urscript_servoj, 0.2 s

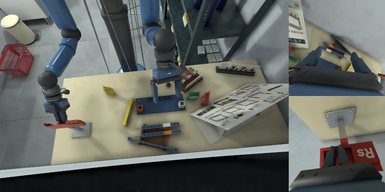R joints 7 1 103 6 -61 -10, 590 -259 145, 69 0 -72, -3 100 -3, 15. L joints 7 4 128 2 -90 -165, 550 261 287, 67 4 -74, 27 -94 20, 94. Torso joints 831. Base. Camera 774 186 848, -39 -3 -92, 6 100 -6
servoj([0.1231, 0.0151, 1.8049, 0.0993, -1.0590, -0.1750]) # right
rq_move(215) # right
servoj([0.1135, 0.0775, 2.2303, 0.0405, -1.5770, -2.8821]) # left
rq_move(0) # left
set_torso([0.831])
set_base([0.000, 0.000, 0.0000])

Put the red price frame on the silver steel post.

servoj([0.1330, 0.0025, 1.8184, 0.1317, -1.0460, -0.1792]) # right
rq_move(255) # right
servoj([0.1148, 0.0760, 2.2349, 0.0415, -1.5792, -2.8829]) # left
